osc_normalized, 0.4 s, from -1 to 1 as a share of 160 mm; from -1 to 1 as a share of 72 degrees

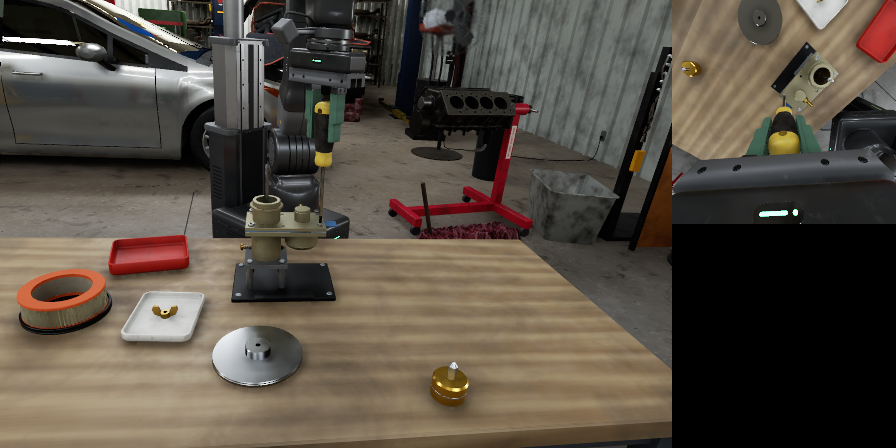R 396 -289 290, 1 0 -100, -100 -4 -1, 31. Base. Camera 862 -846 439, -56 73 -39, 77 63 7

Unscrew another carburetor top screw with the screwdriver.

[0.013, 0.001, 0.001, 0.001, 0.003, 0.679, 0.60, 0.000, 0.000, 0.000]
